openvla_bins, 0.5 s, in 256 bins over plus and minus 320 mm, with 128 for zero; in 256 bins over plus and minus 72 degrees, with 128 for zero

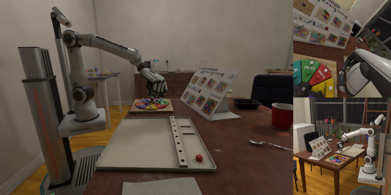R 65 4 876, 5 97 25, 86 8 -51, 2, tips 24 50 154, 26 82 156, 9 64 89, -14 60 80, -31 60 72. Base. Camera 336, -4 -96 -26

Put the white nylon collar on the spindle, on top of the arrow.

117 118 166 127 114 124 0 128 128 128 128 128 128 128 128 128 128 128 128 128 128 128 128 128 128
